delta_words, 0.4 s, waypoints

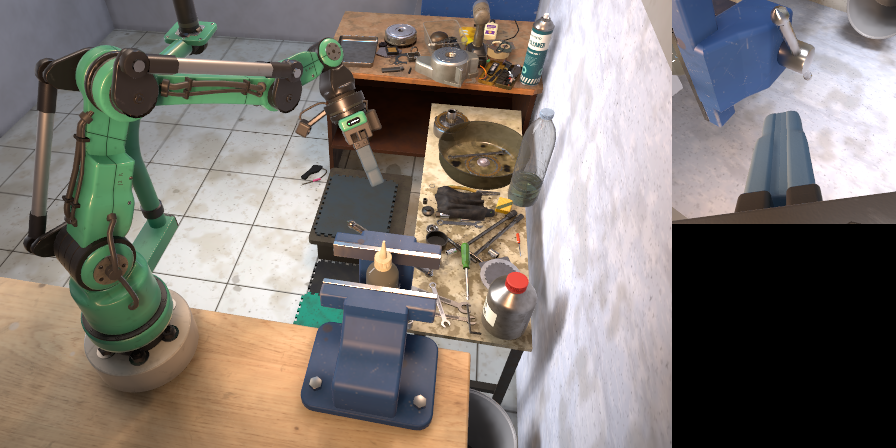R 37 502 570, 37 79 -50, -6 55 83, 0. Camera 654, -3 72 69, 100 4 0

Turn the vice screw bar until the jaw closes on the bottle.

R right 31 down 33 tipaway 12 cw 38 tipright 27
